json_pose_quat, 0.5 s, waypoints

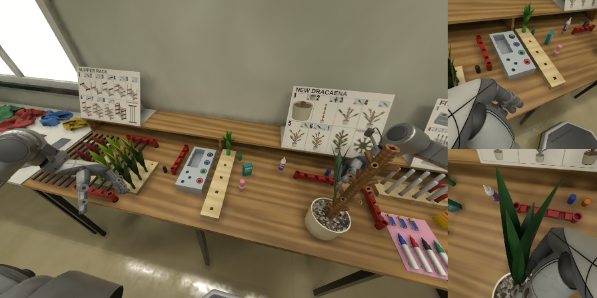R 584 -312 196, -66 52 -54, 63 1 -77, 0, tips 17 40 134, 17 61 135, 7 48 68, -11 47 60. L 319 427 254, -49 -50 -71, -87 19 46, 104, tips 9 10 133, 25 -112 135, 7 -113 135, -11 -113 131. Base. Camera 135 19 714, 71 16 -69, 22 -98 0
{"right": {"position": [0.584, -0.312, 0.196], "rotation": [0.464, -0.695, -0.536, 0.119], "gripper": 0.000, "thumb": [0.017, 0.040, 0.134], "index": [0.017, 0.061, 0.135], "middle": [0.007, 0.048, 0.068], "ring": [-0.011, 0.047, 0.060]}, "left": {"position": [0.319, 0.427, 0.254], "rotation": [0.378, 0.638, -0.671, 0.013], "gripper": 0.104, "thumb": [0.009, 0.010, 0.133], "index": [0.025, -0.112, 0.135], "middle": [0.007, -0.113, 0.135], "ring": [-0.011, -0.113, 0.131]}, "base": [0.000, 0.000, 0.000]}

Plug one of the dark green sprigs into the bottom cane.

{"right": {"position": [0.570, -0.311, 0.184], "thumb": [0.016, 0.050, 0.131], "index": [0.018, 0.052, 0.132]}, "left": {"position": [0.319, 0.428, 0.254], "rotation": [0.377, 0.638, -0.671, 0.013]}}
